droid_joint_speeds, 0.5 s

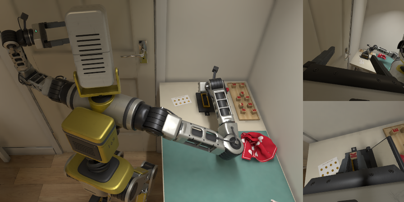R joints 24 69 -18 114 -111 61 7, 497 -318 83, 63 27 -73, 40 -92 1, 21. L joints 39 65 56 132 -56 88 17, 215 267 445, 70 -71 -7, -71 -69 -12, 110. Torso joints 314. Base. Camera -474 -446 974, 63 29 -72, 40 -92 -2

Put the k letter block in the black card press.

[-0.04, 0.00, -0.01, 0.00, -0.02, -0.03, 0.00, 1.00, 0.00, 0.00, 0.00, 0.00, 0.00, 0.00, 0.00, 0.00, 0.000, 0.000, 0.000, 0.000]
